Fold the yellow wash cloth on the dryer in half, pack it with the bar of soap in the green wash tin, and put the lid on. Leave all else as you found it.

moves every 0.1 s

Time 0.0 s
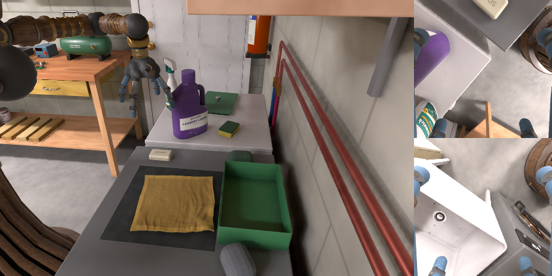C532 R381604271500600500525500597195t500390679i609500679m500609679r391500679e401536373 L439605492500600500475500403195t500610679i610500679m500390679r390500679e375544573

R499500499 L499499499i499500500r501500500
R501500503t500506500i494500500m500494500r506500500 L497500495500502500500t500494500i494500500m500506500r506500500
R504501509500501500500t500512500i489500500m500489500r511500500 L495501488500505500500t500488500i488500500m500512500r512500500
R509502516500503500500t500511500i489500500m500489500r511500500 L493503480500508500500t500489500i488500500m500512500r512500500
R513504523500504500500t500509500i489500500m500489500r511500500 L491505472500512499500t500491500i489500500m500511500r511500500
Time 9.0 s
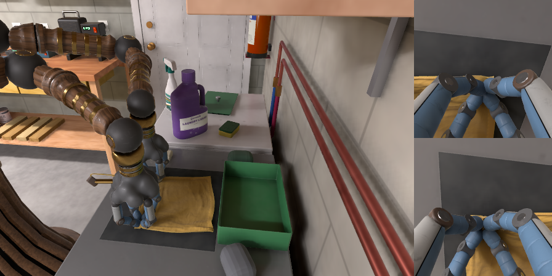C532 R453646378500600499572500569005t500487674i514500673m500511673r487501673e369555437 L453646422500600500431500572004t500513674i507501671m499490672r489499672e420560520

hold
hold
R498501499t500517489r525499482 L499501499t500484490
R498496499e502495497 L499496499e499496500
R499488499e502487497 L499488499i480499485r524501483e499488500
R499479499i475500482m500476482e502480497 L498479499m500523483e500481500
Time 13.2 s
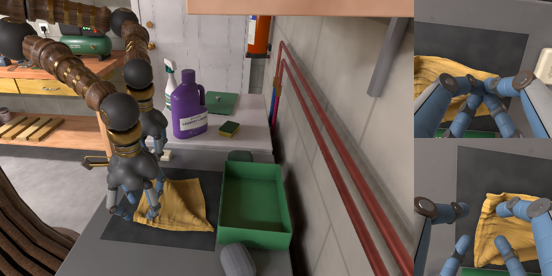C532 R456629376504600500569497572060t500460679i540500679m500540679r461500679e370533433 L454623421500600500431500572004t500513675i507502671m500490673r490499673e420535519

R518492502501489491500 L501484499
R518496503501488490500 L501485498
R518498504502487490500 L500485498
R518497504502487490500 L500486498
R518497504503487490500 L500486499e503491497
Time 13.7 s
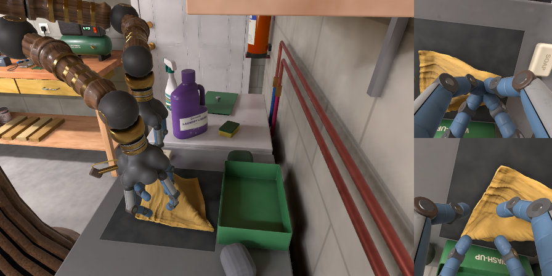C532 R467627378520598506549485586060t500460679i540500679m500540679r460500679e371532433 L455615421500600500431500572004t500513675i507502671m500490673r490499673e421531519

R517498504503487490500 L500486499
R518498503504487490500 L501485498
R518498503504486490500 L501486498
R518497503504486491500 L501486498
R518498503505486491500e512507482 L500486499
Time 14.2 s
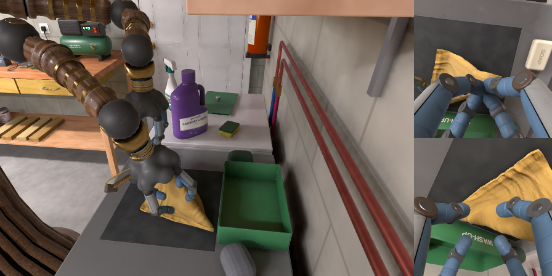C532 R479626381533592520521472594060t500460679i540500679m500540679r460500679e375533428 L456608421500600500431500572004t500513675i507502671m500490673r490499673e422527519

R517498503506486491500e512509480 L500485499
R516498502505487492500e514506478 L500486499
R513497502504490494500e512503481 L500489499
R508498502504493496500 L499493499
R503499500 L499496499
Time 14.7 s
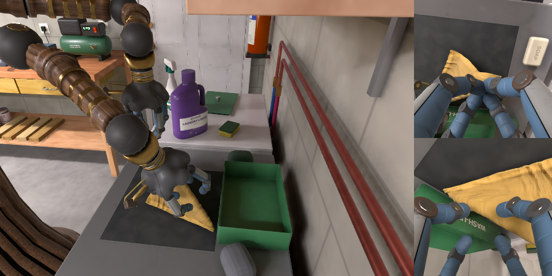C532 R487625383537586535497464593060t500460679i540500679m500540679r460500679e380535420 L457602420500600500431500572004t500513675i507502671m500490673r490499673e422524519

R500498500501499499500
R498498499500500499500
R498499499
hold
R500503500
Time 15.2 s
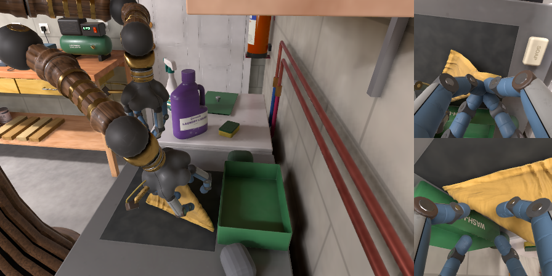C532 R488625384538585536496463593060t500460679i540500679m500540679r460500679e380535419 L457602420500600500431500572004t500513675i507502671m500490673r490499673e422524519

R501510501
R502516503
R504520504
R504521504
R504518504
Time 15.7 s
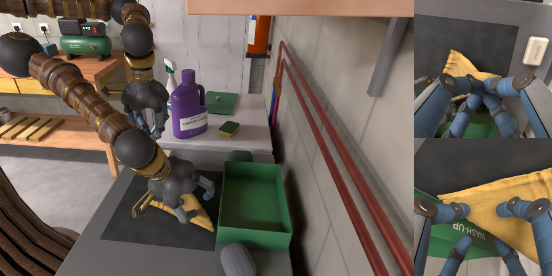C532 R490634385538585536496463593060t500460679i540500679m500540679r460500679e381540416 L457602420500600500431500572004t500513675i507502671m500490673r490499673e423524519

R504516504
R503515503
R502511503
hold
hold
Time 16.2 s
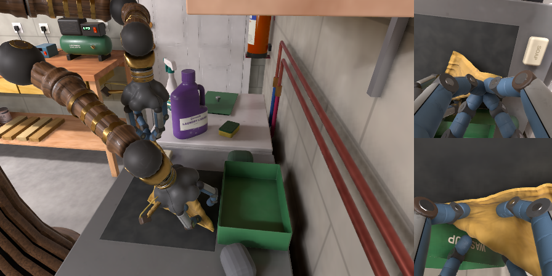C532 R492641387538585536496463593060t500460679i540500679m500540679r460500679e382543414 L457602420500600500431500572004t500513675i507502671m500490673r490499673e422524519

Ri499500500
Rt500502500i497500500m500498500r503500500
Rt500505500i495500500m500496500r505500500
Ri495500500m500496500r505500500
Rt500505500i495500500m500496500r506500500
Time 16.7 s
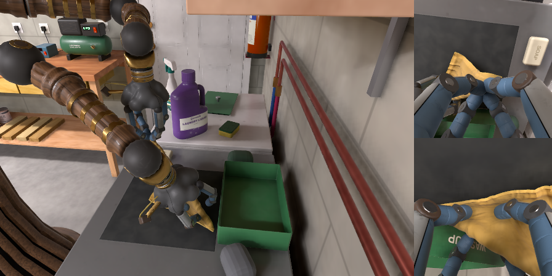C532 R492641388538585536496463593052t500465679i536500679m500537679r465500679e381543414 L457602420500600500431500572004t500513675i507502671m500490673r490499673e423524519

Rt500505500i495500500m500496500r505500500
Rt500505500i495500500m500496500r506500500
Rt500505500i495500500m500496500r506500500
R499499499t500505500i494500500m500495500r506500500
Rt500505500i494500500m500495500r506500500
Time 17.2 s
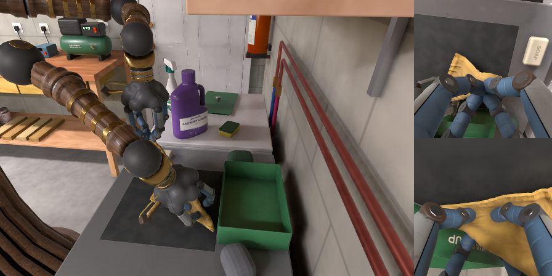C532 R492641387538585536496463593039t500472679i528500679m500531679r473500679e381543414 L457602420500600500431500572004t500513675i507502671m500490673r490499673e423524519

Rt500505500i494500500m500495500r506500500
Rt500505500i494500500m500495500r506500500
Rt500505500i494500500m500495500r506500500
Rt500505500i494500499m500495500r506500499
Rt500505500i494500499m500495500r507500499
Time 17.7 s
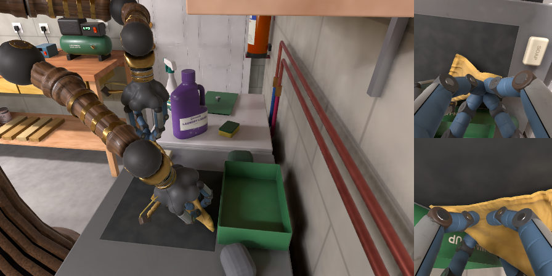C532 R492641387538585536496463593024t500480679i520500679m500524679r482500679e382543414 L457602420500600500431500572004t500513675i507502671m500490673r490499673e423524519

Rt500506500i494500500m500495500r506500500
Rt500506500i495500500m500495500r506500500
Rt500506499i495500500m500494500r506500499
Rt500508499i494500500m500494500r508499499
Rt500506498i493500499m500493499r508499498
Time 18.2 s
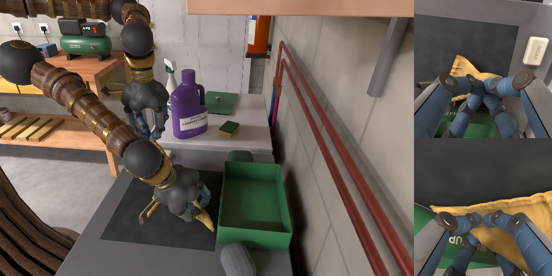C532 R492641387538585536496463593015t500484681i514499681m500519680r485501681e382543414 L457602420500600500431500572004t500513675i507502671m500490673r490499673e423524519

Rt500503498i492500499m500492499r504499498
Ri490501499m501491498
Rt500505498i490501500m501495498r506499497
Rt500515492i482502488m502483489r520499489
Rt500524486i469502475m502468478r534499478
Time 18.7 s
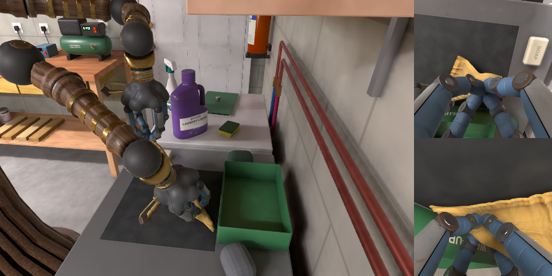C532 R492641387538585536496463593012t500485680i510498683m498516681r486502681e382543414 L457602420500600500431500572004t500513675i507501671m500490673r490499673e422524519

Rt500532479i459502462m502458467r544498466
Ri460503466m502459469r543498467
Rt500530480
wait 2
R499496499502499498500m501460470 L498501500
R500493497505497496500 L498503500
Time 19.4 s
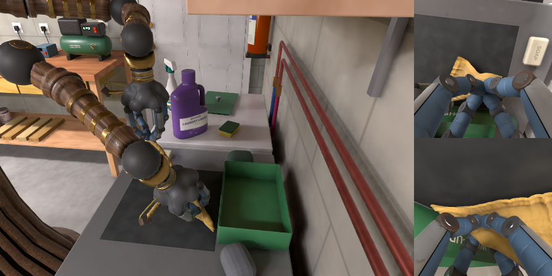C532 R492640387539584538495461592009t500487680i509497680m499515680r487502680e382543413 L457602420500600500431500572004t500513675i507502671m500490673r490499673e422524519

R501489495507496494500 L499506500
R501487494509495492500 L499508499
R502486493510495491500 L498509499
R503485493510494491500 L498509500e501503496
R504483492509494492500 L498509500
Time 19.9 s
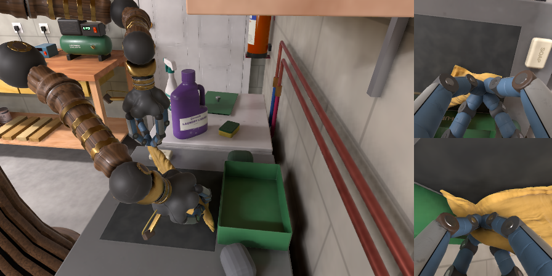C532 R495634383546571554480449584009t500486680i509497680m498515680r487502680e386542406 L457608420500600500431500572004t500513675i507502671m500490673r490499673e422526518

R505482493509495492500e513496473 L499509499
R507480493509495492500e515490469 L499510499
R507477493509494492500e515492466 L499509499
R506477495507494492500i462504468e513494469 L498508499
R505478497506495493500e509494474 L498506500
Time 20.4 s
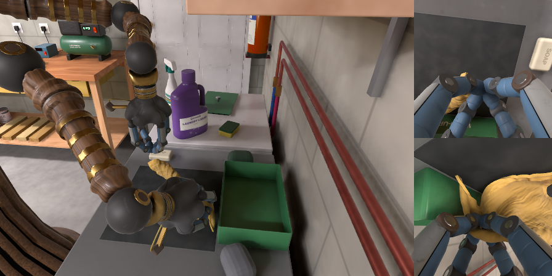C532 R498629378548558566469441574009t500484681i508495679m498513679r487499681e392539393 L458613420500600500431500572003t500513674i507501671m500490673r492502672e422529518

R503479501t500532478e507495482 Lt500483489i478499484
L497499500
Lt500504504i508499507m500494506r493499506
R502483505m503464471 Lt500503504
Rr544502466 Lt500501503i506499506m501496505r495499505
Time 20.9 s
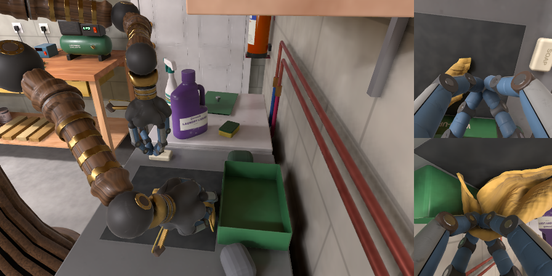C532 R499628378547557568468439573009t500482682i508493679m497511678r486498681e393538390 L458614420500600500431500572011t500516678i513500677m500485678r487501677e422529518

R497498500500500500500 Lt500497501i500499503m501502502r500499503
L497498500t500496500i497500501m500504500r503500501
Lt500495500i495500500m500505500r504500500
R500493501 Lt500495500i494500500m500506500r506500500
Lt500495500i494500500m500506500
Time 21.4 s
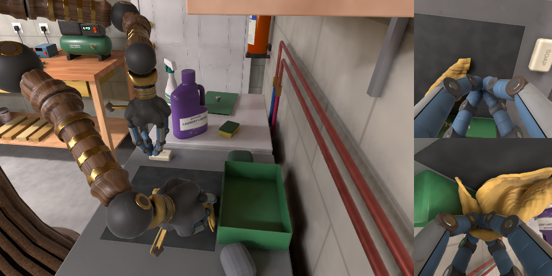C532 R498629378546558567470439573009t500483681i508494679m497512679r487499681e393539390 L457614420500600500431500572005t500512680i512500681m500487681r488500680e422529518

Lt500494499i494500498m500506498r506500498
Lt500493497i490500495m500509495r508500496
Lt500493496m500510495r509500495
R499492502 Lt500493496i490500495
R499488501
R499484501 Lt500494497i491500495
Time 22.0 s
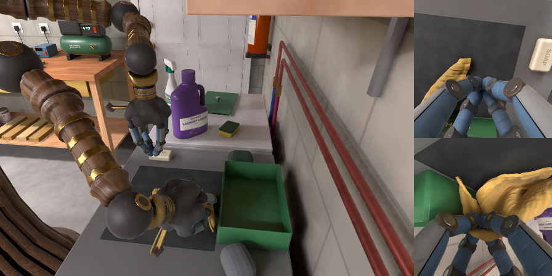C532 R498629377546558567470439573009t500483681i508494679m497512679r487498681e393538390 L457614420500600500431500572003t500511680i511500681m500488681r489500680e422529518

R500481502
R500479503 Lr508500496
R500480503 Lm499509495
Li491499495
Li492499495m499508495
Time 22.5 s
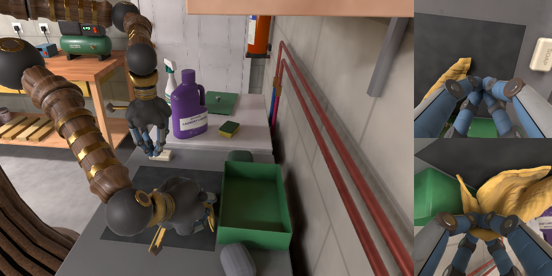C532 R498628377545559567471439574009t500482682i508493679m497511678r486498681e394537391 L458614420500600500431500572003t500511680i511500681m500489681r489500681e422529518

Lt500495496
R501482503i463507470
R501481503 Li492499496
R501480503 Lt500495497r507500496
R501479504
R501478504
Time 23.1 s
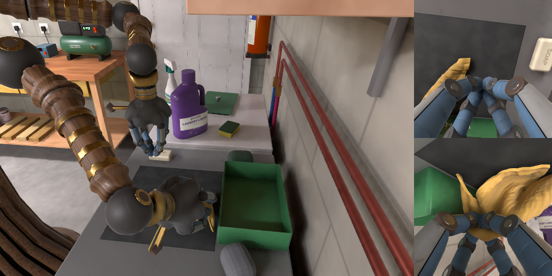C532 R498627377545559567472439574009t500481682i508492679m497510678r486497681e394536391 L458614420500600500431500572003t500511680i511499680m500488680r489500680e422529518

Lm499508496
Li493500496
Lm498507496
Lt500495497
Lr507501496
R501479503
R501477503 Li493499496m499507496r506501496
R501476503 Lt500496497
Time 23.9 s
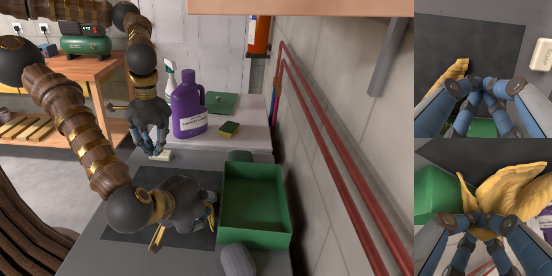C532 R498626377545560566472439574009t500480683i507491678m496509677r486496682e394536392 L458614420500600500431500572003t500511679i510500680m499488680r489500680e422529518

R501476504m504467473 Li494499496
R500479504t500537476
hold
hold
hold
